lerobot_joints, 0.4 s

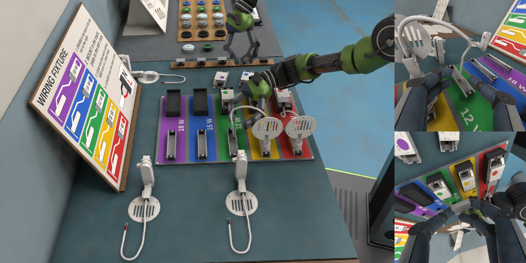R joints -15 8 82 -151 56 14, 514 30 150, -24 57 -79, -97 -15 20, 15, tips 0 -18 145, 12 24 146, -12 3 140. L joints -33 3 53 91 62 44, 471 229 70, 23 90 -36, 97 -25 0, 29, tips 0 24 145, 12 -22 147, -12 -22 146. Torso joints 802. Base. Camera 331 999 764, 24 -68 -69, -95 -31 -3
{"right_j1.pos": -15.2, "right_j2.pos": 8.2, "right_j3.pos": 81.6, "right_j4.pos": -151.4, "right_j5.pos": 55.7, "right_j6.pos": 14.4, "right_grip.pos": 12, "right_thumb_x.pos": 0.0, "right_thumb_y.pos": -18.0, "right_thumb_z.pos": 145.0, "right_index_x.pos": 11.5, "right_index_y.pos": 24.5, "right_index_z.pos": 146.3, "right_middle_x.pos": -11.5, "right_middle_y.pos": 3.0, "right_middle_z.pos": 140.4, "left_j1.pos": -33.3, "left_j2.pos": 3.0, "left_j3.pos": 53.3, "left_j4.pos": 91.1, "left_j5.pos": 62.2, "left_j6.pos": 44.1, "left_grip.pos": 23, "left_thumb_x.pos": 0.0, "left_thumb_y.pos": 23.7, "left_thumb_z.pos": 145.5, "left_index_x.pos": 11.5, "left_index_y.pos": -22.5, "left_index_z.pos": 146.6, "left_middle_x.pos": -11.5, "left_middle_y.pos": -22.2, "left_middle_z.pos": 146.4, "t1.pos": 802.4, "forward.pos": 0.0, "left.pos": 0.0, "turn_left.pos": 0.0}

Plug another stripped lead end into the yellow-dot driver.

{"right_j1.pos": -15.2, "right_j2.pos": 8.2, "right_j3.pos": 81.6, "right_j4.pos": -151.4, "right_j5.pos": 55.7, "right_j6.pos": 14.4, "right_grip.pos": 0, "right_thumb_x.pos": 0.0, "right_thumb_y.pos": 0.0, "right_thumb_z.pos": 138.0, "right_index_x.pos": 11.5, "right_index_y.pos": -3.6, "right_index_z.pos": 135.3, "right_middle_x.pos": -11.5, "right_middle_y.pos": 3.3, "right_middle_z.pos": 140.4, "left_j1.pos": -28.7, "left_j2.pos": 0.6, "left_j3.pos": 54.0, "left_j4.pos": 85.0, "left_j5.pos": 54.9, "left_j6.pos": 45.4, "left_grip.pos": 12, "left_thumb_x.pos": 0.0, "left_thumb_y.pos": 13.1, "left_thumb_z.pos": 143.5, "left_index_x.pos": 11.5, "left_index_y.pos": -13.9, "left_index_z.pos": 145.7, "left_middle_x.pos": -11.5, "left_middle_y.pos": -14.2, "left_middle_z.pos": 145.4, "t1.pos": 802.4, "forward.pos": -0.1, "left.pos": 0.0, "turn_left.pos": 0.0}
